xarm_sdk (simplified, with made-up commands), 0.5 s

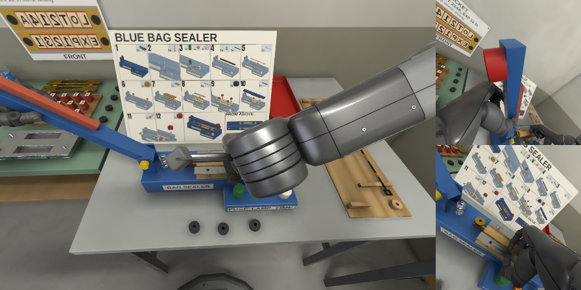R 390 -53 82, 0 1 -100, 100 -2 0, 6, tips 18 32 107, 18 60 108, 7 45 66, -10 41 59, -21 41 54. L 432 269 243, -3 -99 -17, -100 3 0, 16, tips 15 -25 124, 15 -66 126, 6 -45 62, -10 -43 55, -22 -41 51. Base. Head -4 40. Camera 167 -4 446, 63 -6 -77, -7 -100 1
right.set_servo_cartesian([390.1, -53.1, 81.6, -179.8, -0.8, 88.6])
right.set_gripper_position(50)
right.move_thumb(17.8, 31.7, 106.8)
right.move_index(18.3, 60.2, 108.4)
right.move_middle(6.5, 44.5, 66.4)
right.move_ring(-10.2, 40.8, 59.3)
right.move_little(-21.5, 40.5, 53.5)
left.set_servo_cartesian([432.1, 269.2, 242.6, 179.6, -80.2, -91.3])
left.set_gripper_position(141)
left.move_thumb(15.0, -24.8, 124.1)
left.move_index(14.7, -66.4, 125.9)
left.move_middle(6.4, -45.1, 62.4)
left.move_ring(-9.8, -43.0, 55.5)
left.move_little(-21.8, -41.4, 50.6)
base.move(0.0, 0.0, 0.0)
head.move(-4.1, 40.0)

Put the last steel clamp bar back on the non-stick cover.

right.set_servo_cartesian([393.9, -55.7, 74.7, -179.7, -0.2, 89.1])
right.set_gripper_position(0)
right.move_thumb(17.4, 34.4, 104.6)
right.move_index(19.1, 55.6, 106.1)
right.move_middle(6.5, 44.6, 66.3)
right.move_ring(-10.5, 41.1, 59.1)
right.move_little(-21.0, 40.5, 53.4)
left.set_servo_cartesian([431.9, 269.5, 243.1, 179.2, -80.2, -91.0])
left.set_gripper_position(10)
left.move_thumb(18.1, -39.9, 120.0)
left.move_index(16.8, -50.8, 121.6)
left.move_middle(6.4, -45.2, 62.3)
left.move_ring(-9.9, -43.2, 55.1)
left.move_little(-21.4, -41.4, 50.6)
base.move(0.1, -0.1, 0.0)
